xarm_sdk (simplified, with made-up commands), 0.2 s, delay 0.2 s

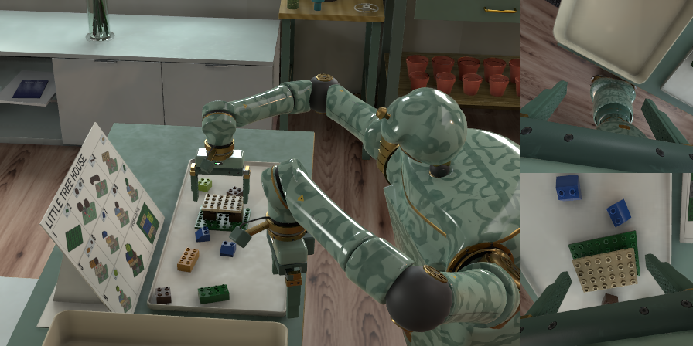R 492 -433 873, 0 0 -100, 96 -27 0, 109. L 462 163 1059, 0 0 -100, 0 -100 0, 110. Base. Camera 720 1307 2002, -16 -84 -52, -98 18 1
right.set_servo_cartesian([492.1, -432.6, 872.7, -180.0, -0.2, 74.6])
right.set_gripper_position(845)
left.set_servo_cartesian([461.8, 163.4, 1059.2, -180.0, 0.0, 0.0])
left.set_gripper_position(850)
base.move(0.0, 0.0, 0.0)

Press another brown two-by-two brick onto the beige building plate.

right.set_servo_cartesian([539.3, -357.8, 881.0, -179.8, -0.1, 78.9])
right.set_gripper_position(536)
left.set_servo_cartesian([462.3, 163.6, 1058.8, -180.0, 0.0, 0.0])
base.move(-0.1, 0.1, 0.0)
